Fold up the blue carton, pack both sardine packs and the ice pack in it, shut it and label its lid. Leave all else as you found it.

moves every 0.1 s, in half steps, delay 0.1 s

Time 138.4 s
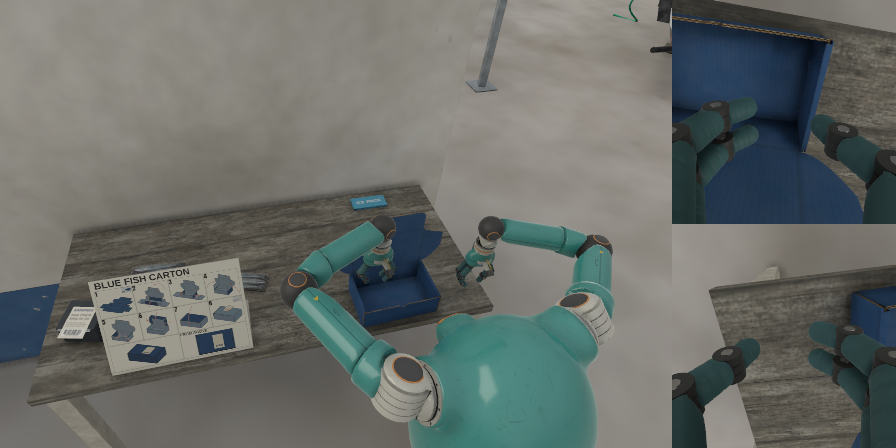C544 R613778471499600500402500483036t500473645i512526647m488526647e686729459 L526762460499600508407502464039t500529645i512472646m488473646e473710404

L429440464504490502500e452460437
L431442464504490502500
L453460475504492502500
hold
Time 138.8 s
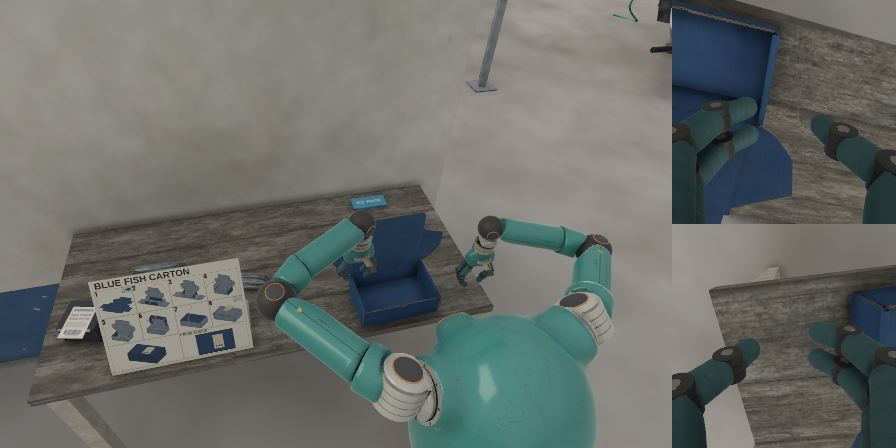C544 R613778471500600500402500483036t500473645i512526647m488526647e685729459 L513751454498599512409503458039t500529645i512472646m488473646e464702391

hold
hold
hold
B500501499
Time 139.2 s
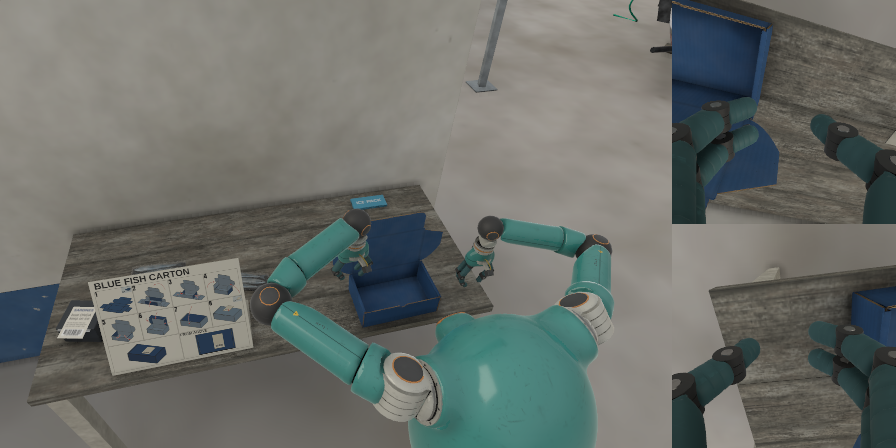C544 R613778472500600500402500483036t500473645i512526647m488526647e685729459 L512750454497599512410503457039t500529645i512472646m488473646e464702391

B500503498
B501506496
B501509493
B501512491
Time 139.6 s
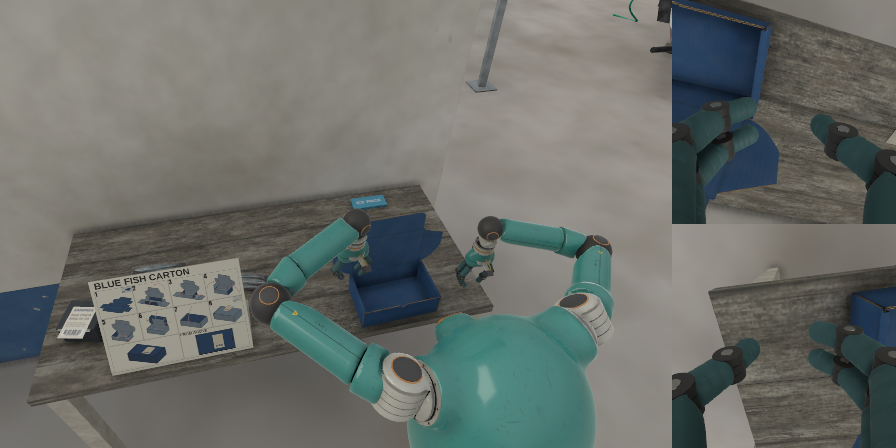C544 R612778471500600500401500483036t500473645i512526647m488526647e684729458 L511750454497599512409502458039t500529645i512472646m488473646e462702392

B501514489
B502516487
B502519485
B502522483
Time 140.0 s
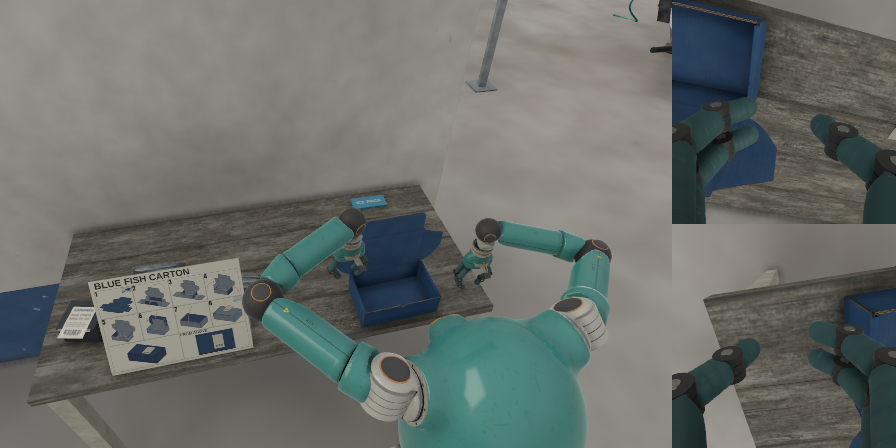C544 R610778468500600500401500487036t500473645i512526647m488526647e681729452 L509750455498599512408502462039t500529645i512472646m488473646e457702395

B502524482
L498500498 B503525480
B503527478
B503529477
